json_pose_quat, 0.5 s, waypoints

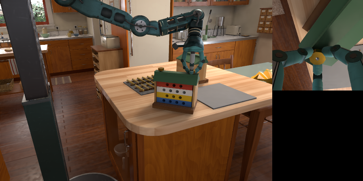R 571 -251 1117, 0 0 -100, 65 76 0, 21, tips 0 -18 151, 15 9 151, -19 11 152. Base. Camera -23 -971 1377, 36 86 -37, 92 -40 -3
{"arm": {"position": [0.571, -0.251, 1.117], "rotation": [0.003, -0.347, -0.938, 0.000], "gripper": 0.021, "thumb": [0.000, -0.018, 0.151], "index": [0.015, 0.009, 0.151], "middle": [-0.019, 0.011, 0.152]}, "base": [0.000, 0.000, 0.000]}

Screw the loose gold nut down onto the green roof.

{"arm": {"position": [0.573, -0.252, 1.119], "rotation": [0.001, -0.353, -0.936, 0.000], "gripper": 0.028, "thumb": [0.000, -0.022, 0.150], "index": [0.019, 0.011, 0.152], "middle": [-0.022, 0.013, 0.151]}}
